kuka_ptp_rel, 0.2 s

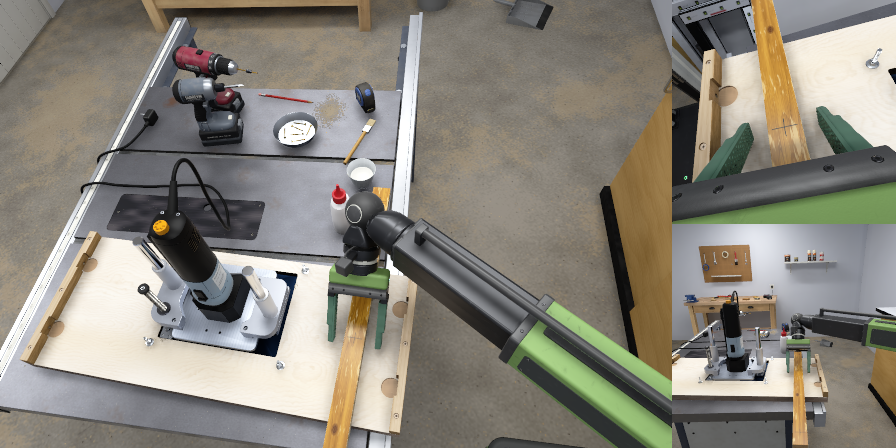R joints -53 208 38 -112 -116, 310 593 45, -69 4 -73, 6 100 0, 82. Torso joints 601. Camera -7 489 955, 53 16 -83, 14 -98 -11

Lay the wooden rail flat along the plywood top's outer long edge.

GRIP(43.0)
